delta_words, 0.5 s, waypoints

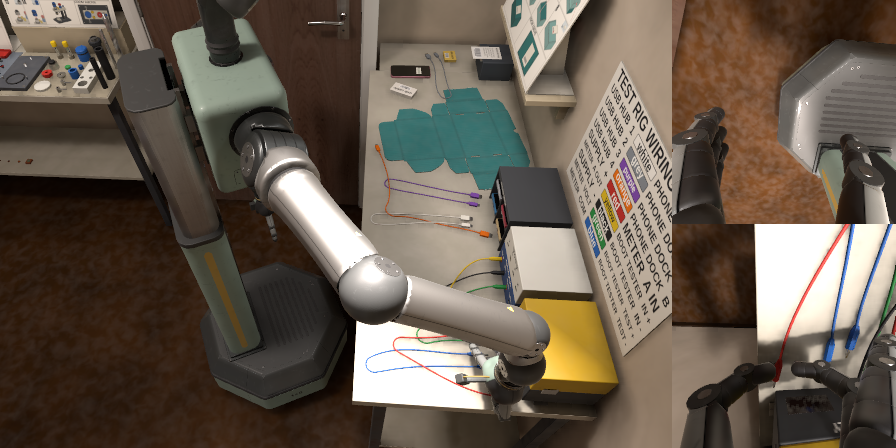R 311 1044 357, 4 99 13, -7 -12 99, 15, tips 0 -17 129, 23 99 132, 0 15 131, -23 103 129. L -287 1421 1127, -1 100 0, 36 0 -93, 126, tips 0 76 145, 23 -74 147, 0 -74 147, -23 -74 147. Base. Camera 1891, -2 79 62, 100 2 0

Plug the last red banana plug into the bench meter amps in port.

R right 3 down 27 near 1 tipaway 0t500500500i500504496m500500500r500498501 L right 0 B500500500
